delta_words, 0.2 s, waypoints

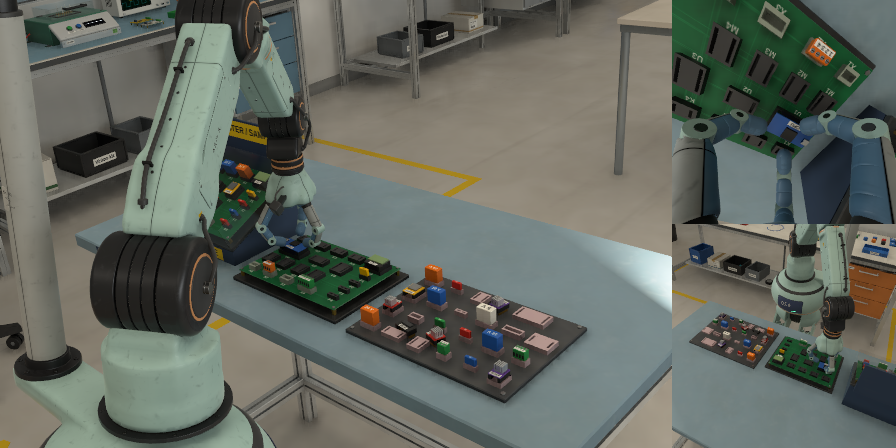R -140 698 1418, -1 100 2, -73 -2 68, 40, tips 0 -29 133, 24 13 133, -24 14 133. Base. Camera 740, -4 43 90, 100 9 0

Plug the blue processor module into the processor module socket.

R left 1 up 2 close 3t500504500i498499500m503499500 B500500500
